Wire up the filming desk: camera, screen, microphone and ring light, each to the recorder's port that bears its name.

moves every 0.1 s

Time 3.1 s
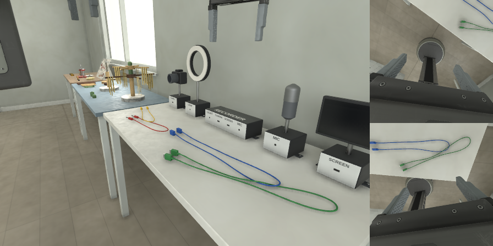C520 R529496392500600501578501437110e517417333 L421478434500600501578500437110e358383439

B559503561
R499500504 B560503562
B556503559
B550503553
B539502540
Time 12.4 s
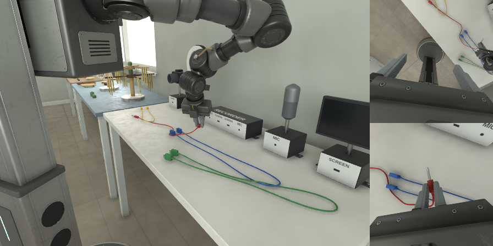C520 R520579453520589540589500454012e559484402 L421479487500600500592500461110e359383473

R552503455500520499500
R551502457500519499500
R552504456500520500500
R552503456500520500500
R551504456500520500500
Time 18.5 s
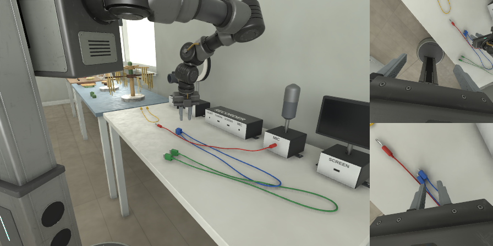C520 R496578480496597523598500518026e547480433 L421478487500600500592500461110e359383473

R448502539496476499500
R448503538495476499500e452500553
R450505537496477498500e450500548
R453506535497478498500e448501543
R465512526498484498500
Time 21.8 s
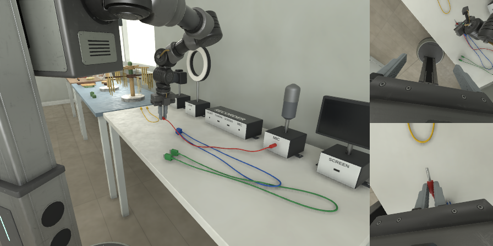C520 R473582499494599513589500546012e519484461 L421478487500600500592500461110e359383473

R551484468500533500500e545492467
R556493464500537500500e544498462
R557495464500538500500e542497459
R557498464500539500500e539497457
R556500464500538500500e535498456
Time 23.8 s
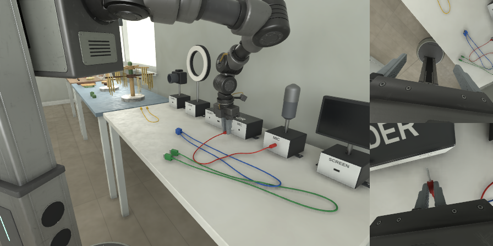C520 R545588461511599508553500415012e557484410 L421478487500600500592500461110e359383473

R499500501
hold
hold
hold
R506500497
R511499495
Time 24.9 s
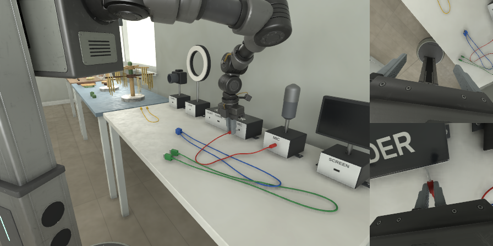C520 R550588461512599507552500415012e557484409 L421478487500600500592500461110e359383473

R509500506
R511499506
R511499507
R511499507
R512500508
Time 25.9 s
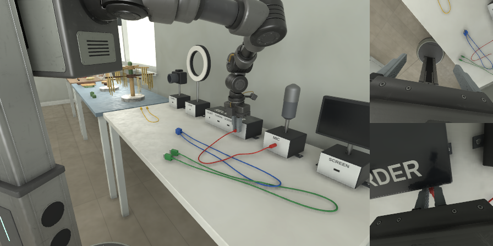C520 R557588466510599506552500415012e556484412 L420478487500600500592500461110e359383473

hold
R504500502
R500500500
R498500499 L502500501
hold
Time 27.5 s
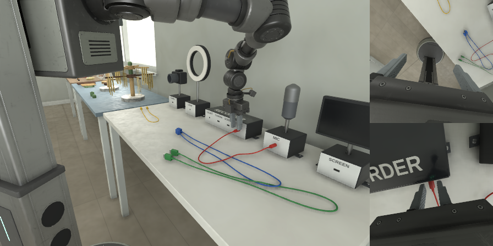C520 R555583465512599508553500415026e558480410 L421478487500600500592500461110e359383473

R462474504500477500505
R454484509499468500500
R452495513499463500507
R452502516499461500500e491498526
R452503516500461500500
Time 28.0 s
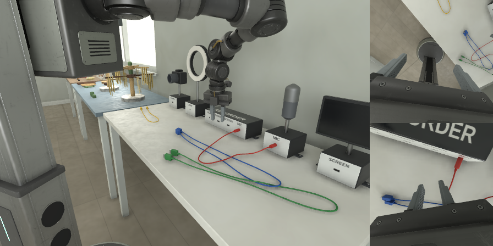C520 R533576470507599512590499455033e556477416 L421478487500600500592500461110e359383473

R451502515500461500500
R451503514500461500500
R451503515500461500500
R451504515500461501500e481501533
R453506514499462501500e478503534
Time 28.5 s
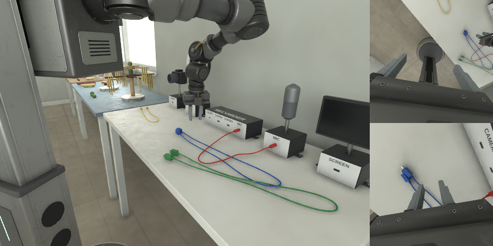C520 R508578477497599514597500523033e548478432 L421478487500600500592500461110e359383473

R456508513500464500500e478505531
R466513511500473500500
R477518507500482500500
R489514504500492500500
hold
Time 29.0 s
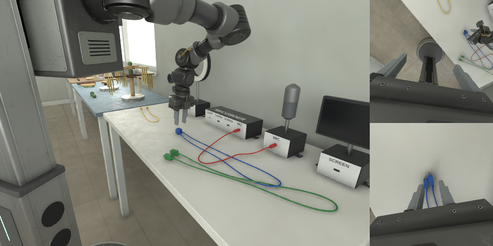C520 R493585483492599511579500561033e539483443 L421478487500600500592500461110e359383473

R500500500
hold
hold
hold
R503506509
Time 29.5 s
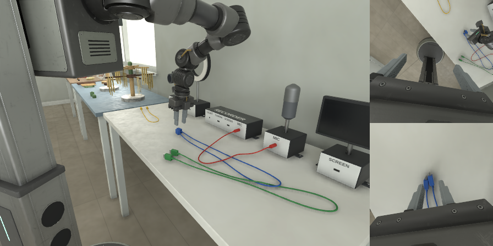C520 R493585483492599511579500561033e539483443 L421478487500600500592500461110e359383473

R507512517500501501500
R506516516
R504514509500501500500
R502509504
R502503502
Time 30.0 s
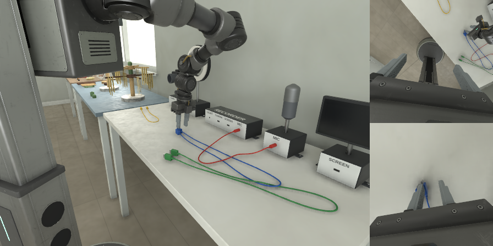C520 R495590488491599511580501560034e537487445 L421478487500600500592500461110e359383473

R504502503
R507501505
R509501506
R509502506
R509504506
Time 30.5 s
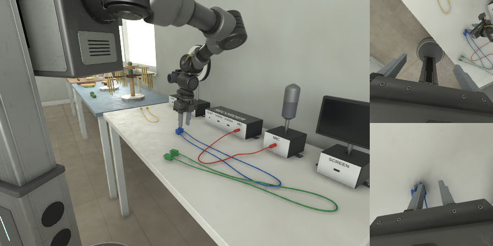C520 R498590490491599511580501560034e537486445 L421478487500600500592500461110e359383473

R509505506
R507506505
R504505501
R498497494500500500503e503495498
R493488487e506490496
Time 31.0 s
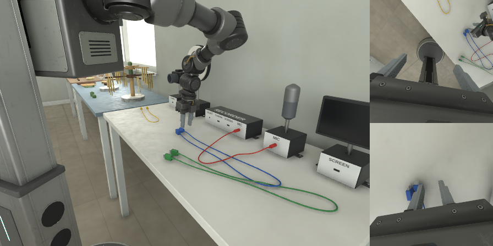C520 R500590491491599511580501560033e538486444 L421478487500600500592500461110e359383473

R490487484
R490493483
R494497490
hold
R500500500
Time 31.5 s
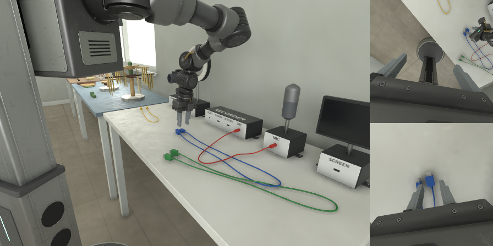C520 R497587485491599511580500560036e540484443 L421478487500600500592500461110e359383473

hold
hold
hold
hold
hold
R499510501500501499494
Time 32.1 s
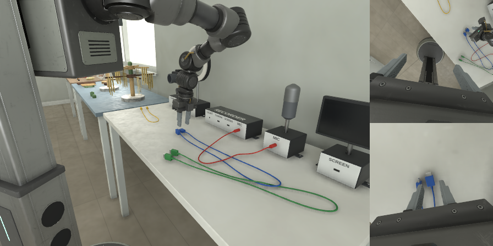C520 R497587485491599511580501560036e540484442 L421478487500600500592500461110e359383473

R498519502
R497522501
R498519502501500500500
R497520502502500500471
R496520502
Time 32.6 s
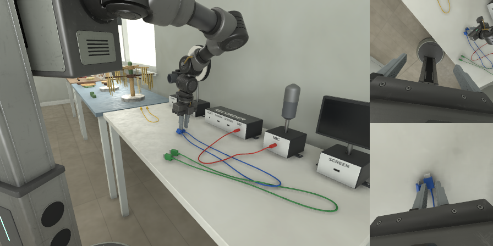C520 R496593486491599511580501559012e538488443 L421478486500600500592500461110e359383473

hold
R501502502500500500510 L500501503
hold
R501502502500500501500
R501502500 L501500500
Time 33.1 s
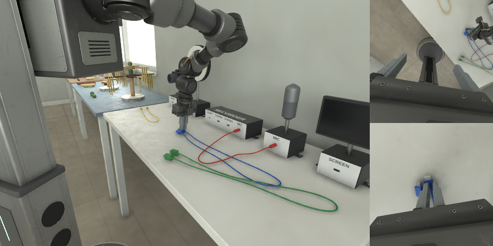C520 R496593486492599510580501560010e538488444 L421479487500600500592500461110e359383473

hold
R500500500 L501500500
hold
hold
hold
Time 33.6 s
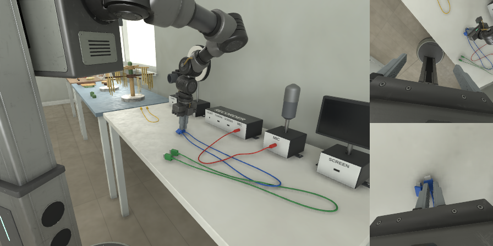C520 R496593486491599510580501560011e538488444 L421478487500600500592500461110e359383473

hold
R500500500500500500524
hold
hold
hold
hold
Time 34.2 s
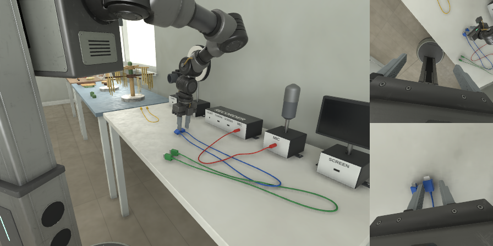C520 R496593486491599510580501560035e538488444 L421478487500600500592500461110e359383473

R500500500
hold
R501500499
R501494498
R502484497
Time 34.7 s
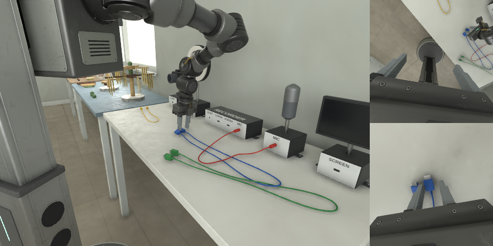C520 R497592486491599510580501560035e538488443 L421478487500600500592500461110e359383473

R502475497
R502474497
R502480498
R501490499
hold
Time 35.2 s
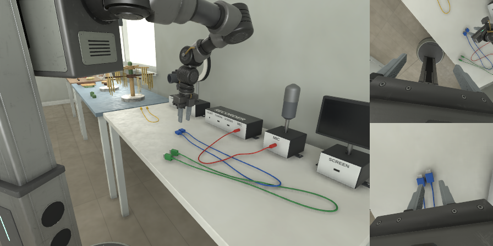C520 R498582485491599510580501560035e541482441 L421478487500600500592500461110e359383473

hold
R498509502500501500495
R497518502
R496525502501501499500
R497525503e492515505
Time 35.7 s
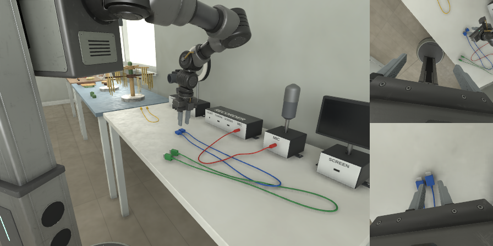C520 R497588486492599511581500559030e539486442 L421478487500600500592500461110e359383473

R497522502
R498516502
R499509501
R499509501500500500470
hold
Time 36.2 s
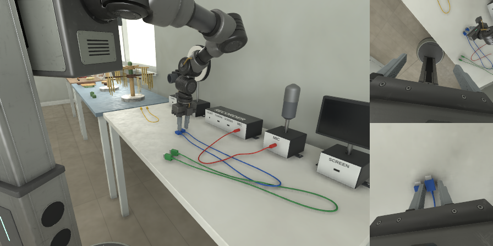C520 R495593486491599510581501559022e537489444 L421478486500600500592500461110e359383473

R500509502501500500500 L501501503
hold
hold
R502509500
hold
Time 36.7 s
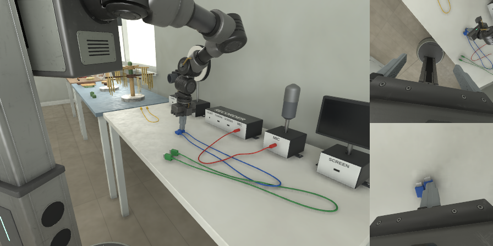C520 R495593486492599511581500559000e537489444 L421478486500600500592500461110e359383473

hold
R502501500
R502494501500500500535
R496490506
R489489511
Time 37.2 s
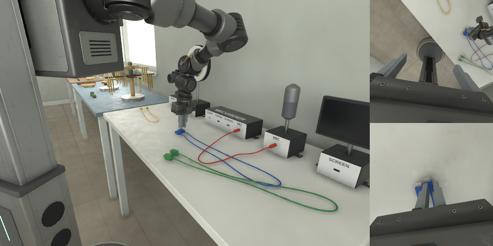C520 R495591488491599511581500559019e538488444 L422479487500600500592500461110e359383473

R484495513
R484500513
R490502508
hold
R501501500
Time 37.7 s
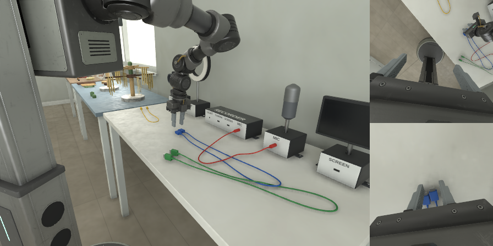C520 R490590492492599511581500559035e533488449 L421479487500600500592500461110e359383473

hold
hold
hold
hold
hold
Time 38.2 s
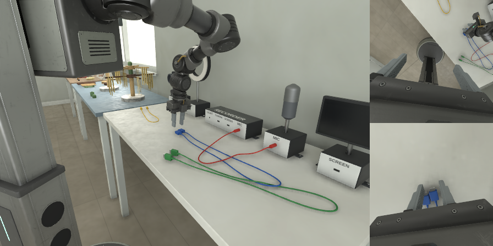C520 R490590492492599511581500559035e533489449 L421479487500600500592500461110e359383473

R500500499
hold
hold
hold
R499506500
R499511499500499500500
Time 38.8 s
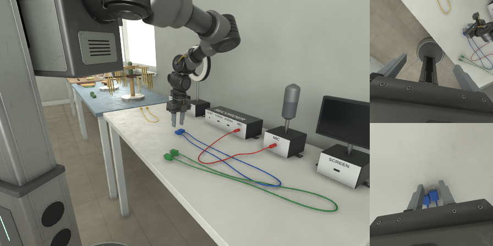C520 R490591492492599511581500559035e533489449 L421478487500600500592500461110e359383473

R500513498e496507502
R502512497500499499500e498504501
R504507495
R506503491
R507500490
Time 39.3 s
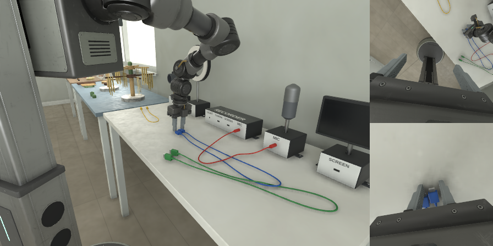C520 R491596490492599511580500560035e533491448 L421479487500600500592500461110e359383473

R508500489
R508500490
R506500491
R504500495
hold
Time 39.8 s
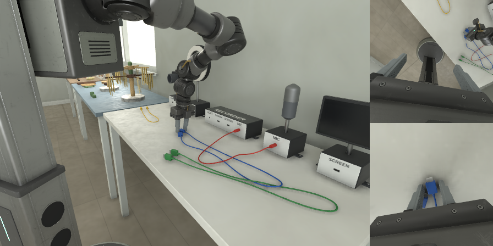C520 R494596485492599511580500560035e537491444 L421478487500600500592500461110e359383473

hold
hold
hold
R500500500500500500465
hold
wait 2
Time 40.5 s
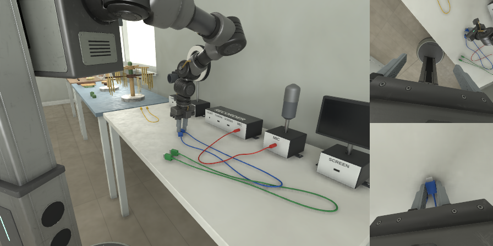C520 R494596485492599511580500560021e537491444 L421479487500600500592500461110e359383473

hold
hold
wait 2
R500490500
R501478499500501500500
R507466498500508500500
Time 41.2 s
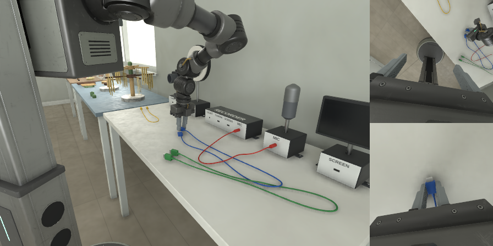C520 R495592485492599511580499559021e538489443 L421479487500600500592500461110e359383473

R513463496500516500500e514475490
R521471494500526501500e515480486
R527483492499533501500
R531492491499536500500
R532495492500538500500
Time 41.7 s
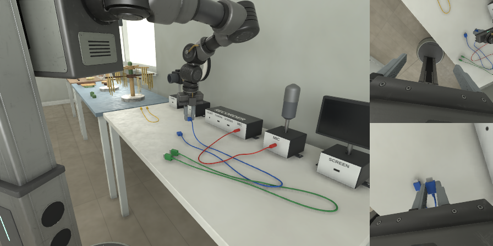C520 R505579482497599513599500517021e545481436 L421479487500600500592500461110e359383473

R530498492500538500500
R530500491500538500500e510500484
R530501491500537500500e508498487
R531503490500538500500
R530506491500537500500 L500500500
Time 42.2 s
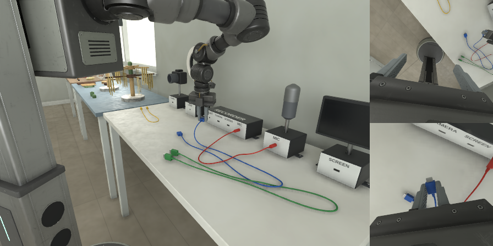C520 R521579477506599512588500452021e550481428 L421479487500600500592500461110e359383473

R531509491500537500500
R533513496500533500500
R534517502500526500500
R529517507500515500500
R522514509500506500500
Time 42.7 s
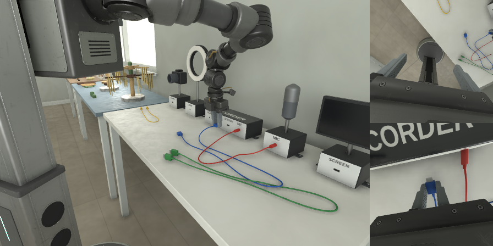C520 R537586476511599507554500416021e551486424 L421478487500600500592500461110e359383473

R512508507
hold
hold
hold
hold
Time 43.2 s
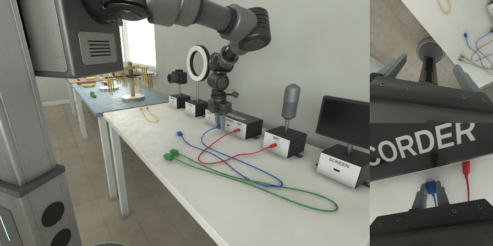C520 R540588478511599507553500415021e551487425 L421478487500600500592500461110e359383473

R504499499500501499500
R508499498500502499500
R510499500
R508500503
R507500504e499496504
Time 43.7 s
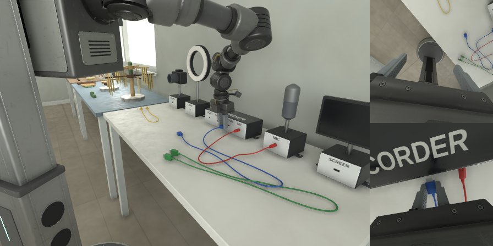C520 R544588478512599507551500414021e551487424 L421478487500600500592500461110e359383473

R506500504
R507499504
R507499505
R507499505
R509499506
